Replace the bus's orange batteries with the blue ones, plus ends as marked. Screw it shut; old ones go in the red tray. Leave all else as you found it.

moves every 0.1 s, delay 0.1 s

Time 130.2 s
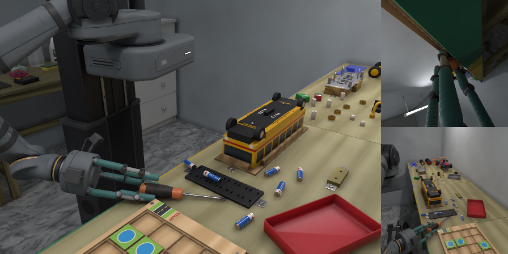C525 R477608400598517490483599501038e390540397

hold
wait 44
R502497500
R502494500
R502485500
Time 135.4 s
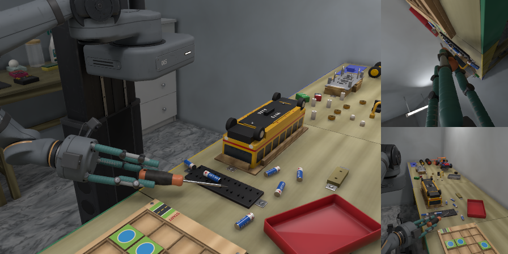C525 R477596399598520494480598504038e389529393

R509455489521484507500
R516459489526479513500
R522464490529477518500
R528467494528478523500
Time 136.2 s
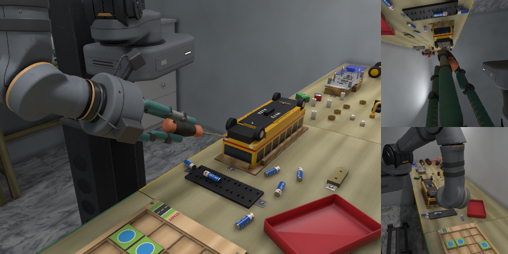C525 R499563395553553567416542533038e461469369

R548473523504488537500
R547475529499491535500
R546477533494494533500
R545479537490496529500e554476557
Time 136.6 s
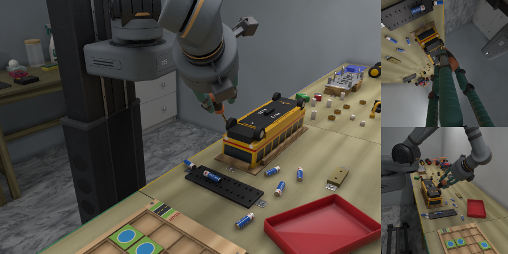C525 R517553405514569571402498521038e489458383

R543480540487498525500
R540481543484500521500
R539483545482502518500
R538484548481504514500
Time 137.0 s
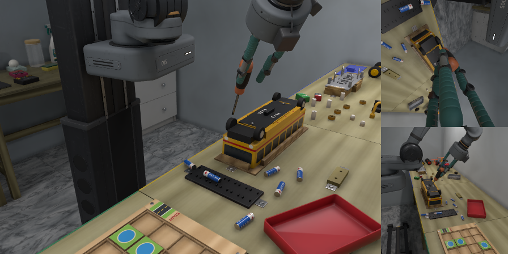C525 R538543425483584551409466524038e513447415

R536485549481505510500
R534486551481506506500
R534488552482507502500
R534490553484508499500
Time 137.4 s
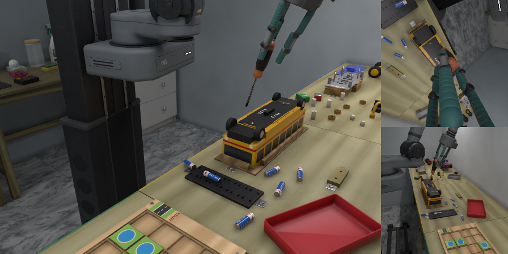C525 R551538444476592530415465539038e518443433

R534492554485508497500
R534494554488508495500
R535497553490508494500
R531502547493508493500
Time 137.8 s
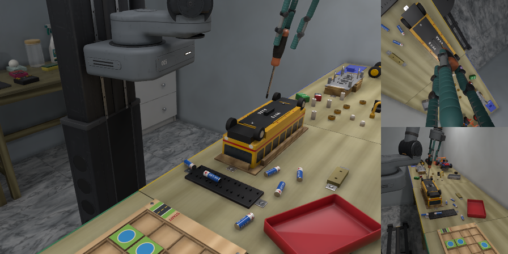C525 R566535468484598513419479555038e523442453

R527505540495507493500
R518506527497505495500
R511505516499503497500
R506503506
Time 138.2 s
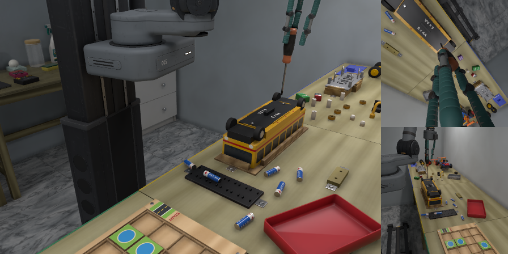C525 R576537483492600506423490563038e529443465

hold
R500500499
hold
hold
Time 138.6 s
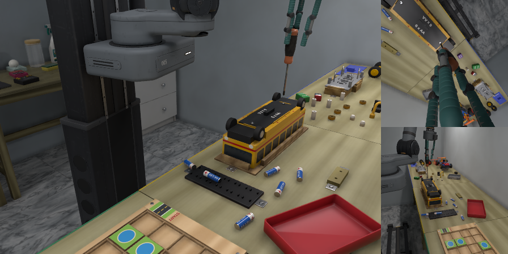C525 R577537484493600507423490563038e529444466

hold
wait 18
R501503501
R502506501
R502510501
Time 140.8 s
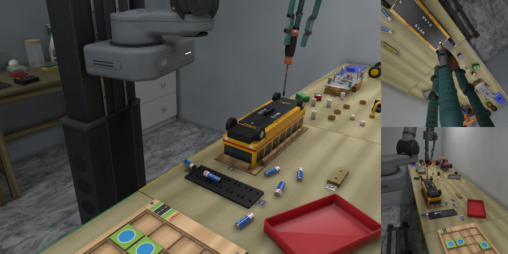C525 R578538484493600507423490563038e530444466

R500512501
R499511500
R500509500
R500507500
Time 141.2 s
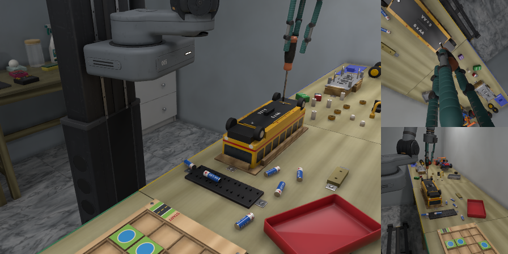C525 R578543484493600507423490563038e532445467

R500505500
R499505500
R500506500500498501500
R500507501500488501500
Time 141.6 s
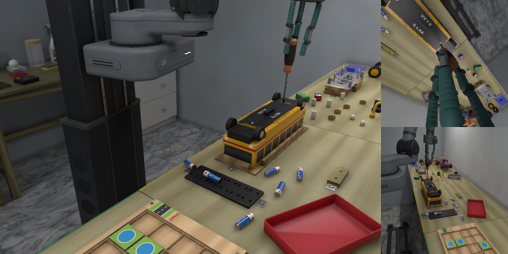C525 R578544484494600507423491563038e532445467

R501507502500475501500
R501507503500459500500
R501507504500447500500
R500507504500442500500
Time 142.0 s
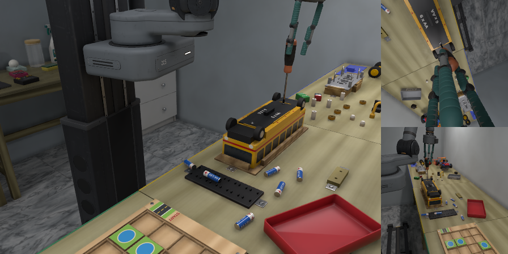C525 R578544485491600503403491523038e534446468

R500507504500441500500
R499507504500440500500
R498507503500440500500
R497507502500440500500
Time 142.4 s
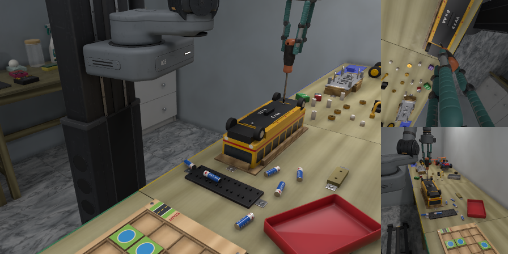C525 R578544488492600495419491441038e535447471

R497507501500441500500
R497507500500441500500
R496507499500441500500
R496507498500441500500
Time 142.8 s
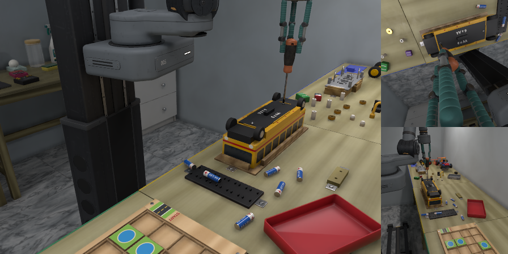C525 R576544489500600491492491401038e531446472

R497507497500440501500
R498507497499440501500
R498507496499441501500
R498507495500441501500
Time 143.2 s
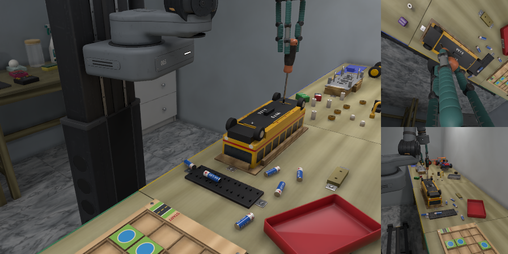C525 R574544488508599493571490431038e525444468

R499507494500441501500
R500507494500441501500
R501507494499441501500
R502507495499441501500
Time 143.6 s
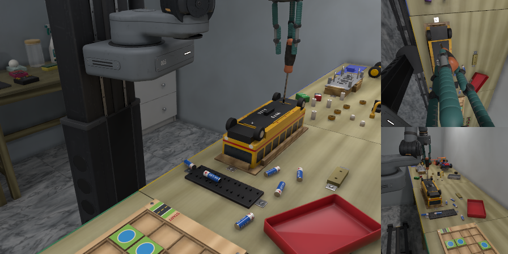C525 R573544486510599503597489520038e521443460

R502507495499442501500
R502507496499452500500
R502507497499466500500
R502507499499481500500
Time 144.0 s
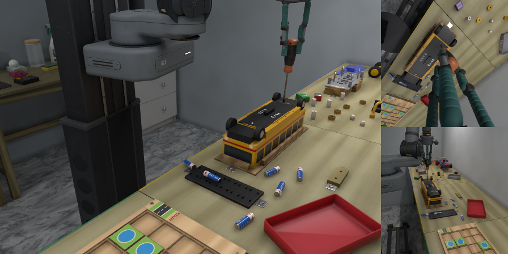C525 R574544484507599508566489574038e522444458

R501507499
hold
hold
hold
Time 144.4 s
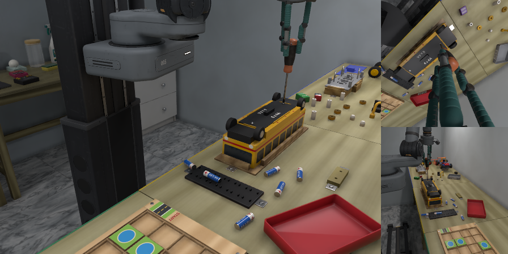C525 R574544484507599509558489581038e522444457

hold
R501502500499502501500
R501497500499505501500
R500495501499514500500
R498494501499526499500
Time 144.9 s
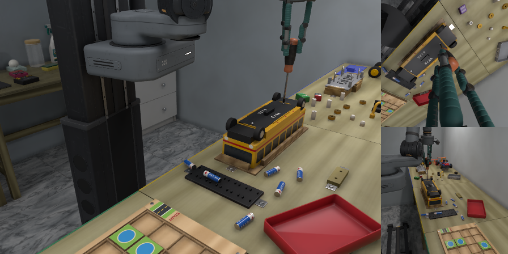C525 R575543484507599507566490575038e522444457

R497497503499540500500
R498499505500551500500
R499500506500557500500
R500500505500559500500
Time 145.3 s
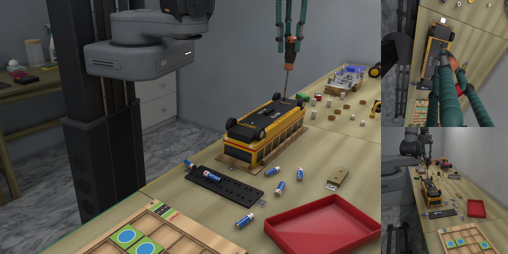C525 R574543486510599501598490515038e520442461

R501500505500558500500
R502500505500558500500e509504512
R503500504499558500500e511505511
R504500503499559500500e512504512
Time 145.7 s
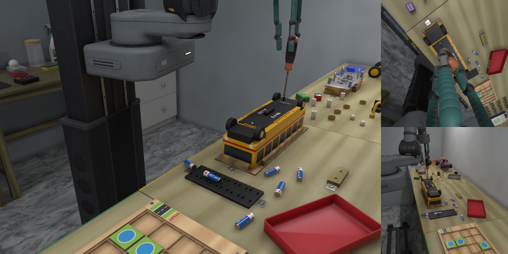C525 R574543488507600493575490435038e524444466

R504500502500558499500
R505500502500558499500
R505500501500558499500
R505500500500558499500
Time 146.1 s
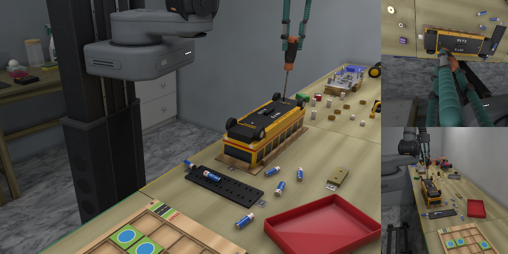C525 R576542488499600490499490400038e529445471

R504500498499558499500
R504500497499558500500
R504500496500558500500
R503500496500558499500
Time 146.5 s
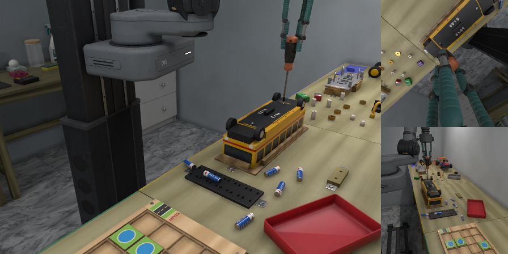C525 R578543487492599494424490436038e534447471

R502500496499558499500
R500500495499558500500
R500500495499558500500
R499500496500556500500
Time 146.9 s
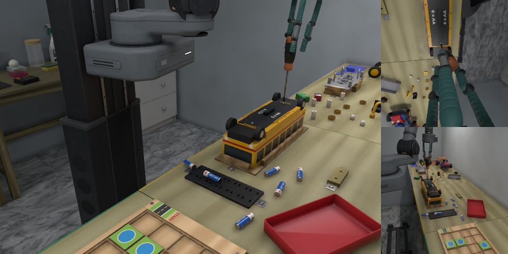C525 R579543486490600501401490506038e535447469

R498500497500545500500
R498499497499533500500
R499499498499518500500
hold
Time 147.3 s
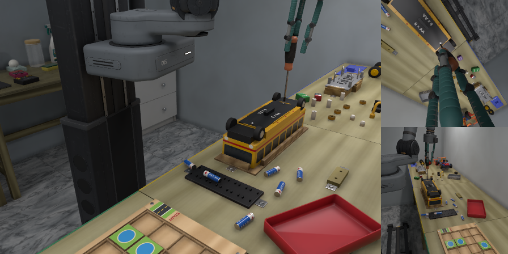C525 R578543484493600506423490563038e532445467

R500500500
hold
hold
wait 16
R501502501500500501500
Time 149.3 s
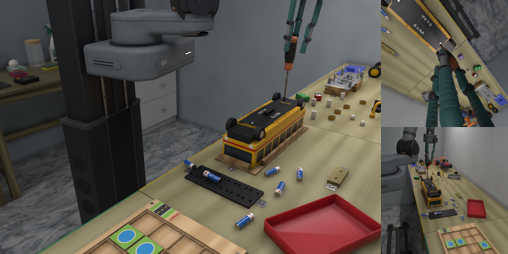C525 R578543484493600506423490563038e532445467

R501504501500500502500
R501507501
R500507500500498500500
R500505501500488500500
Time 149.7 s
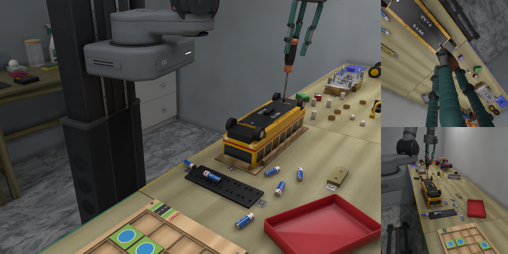C525 R578544484491599506423489562038e534446468

R501505502500475500500
R502505504500460500500
R501505505500448500500
R500505505501442500500
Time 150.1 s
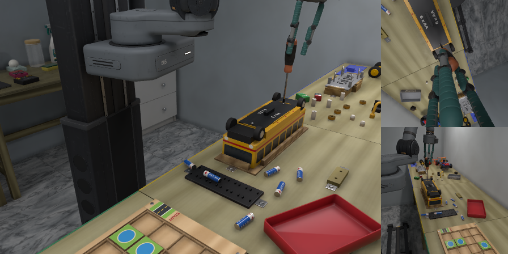C525 R579544486489599500402489513038e536447470

R499505504501441500500
R498505504501440500500
R497505504501440500500
R497505503501441500500
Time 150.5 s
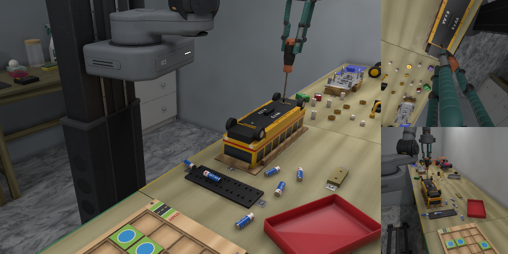C525 R578544488492599492427489433038e535447473

R496505502501441500500
R496505501501440501500
R496505500500441501500
R496505498500441500500
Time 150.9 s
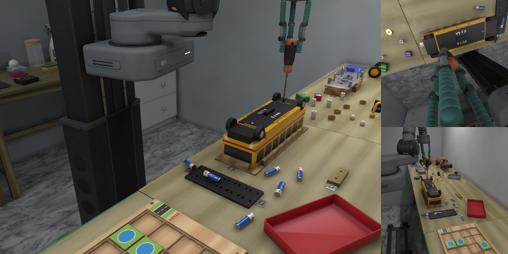C525 R576544489500599488493489401038e531446473

R496505497501440500500
R497505496501441501500
R497505496500441501500
R498505495500441501500
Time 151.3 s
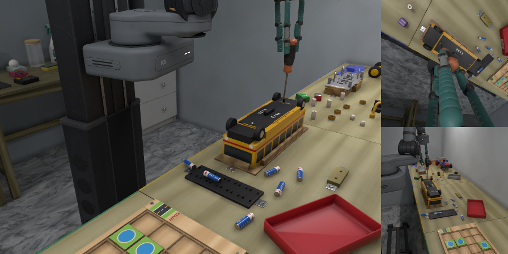C525 R574544488509599493571489430038e524443468

R499505495500441500500
R500505494500441501500
R501505494500441501500
R502505495500441500500
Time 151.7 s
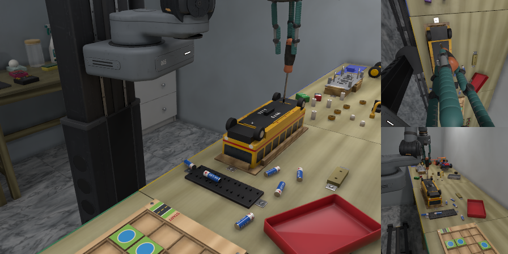C525 R573544486511599502599489510038e520442461

R502505496500443500500
R503505497499453500500
R502504498499466500500
R501501499500483500500
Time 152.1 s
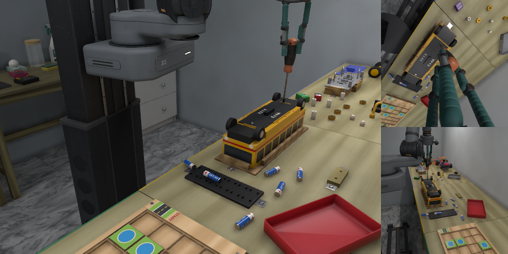C525 R574544484507599509566489574038e522443457

R500497500500498500500
R499495501499513500500
R498494502499526500500
R497497503500540500500
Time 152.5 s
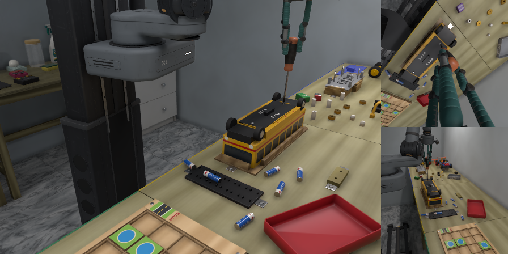C525 R574543484507599508569489571038e521443457

R498499504500552500500
R499500505499557500500
R499500506499558500500
R501500506500558499500
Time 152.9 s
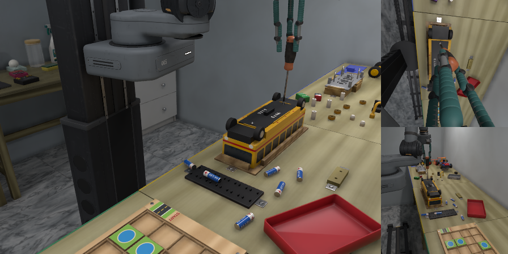C525 R573542486511599501599489504038e519442460

R502500505500559499500
R503500504500559500500
R504500504499558500500
R504500504499558499500e514506512
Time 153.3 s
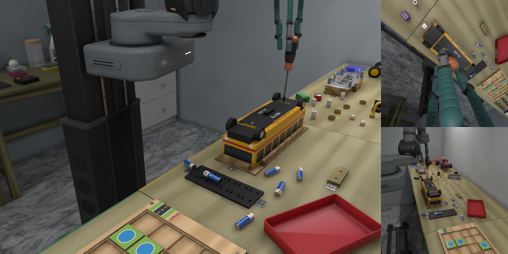C525 R574542488508599492567489427038e523442467

R505500503500558499500
R505500500500558499500
R505500499500558499500
R505500499500558499500
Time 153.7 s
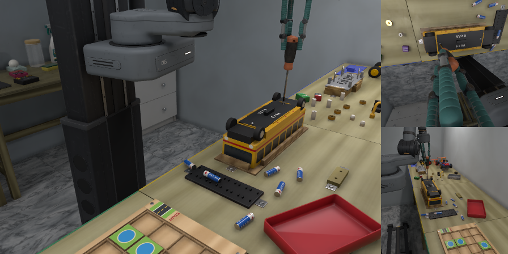C525 R577542489498599489477489403038e531446472

R505500498500558499500
R505500497499557499500
R504500496499557500500
R502500496500558500500
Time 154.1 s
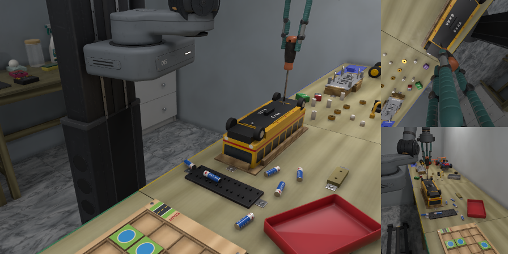C525 R579542488491599493417489445038e534447473

R501500495500558499500
R500500494499557499500
R499499494499555500500
R499499496500546500500
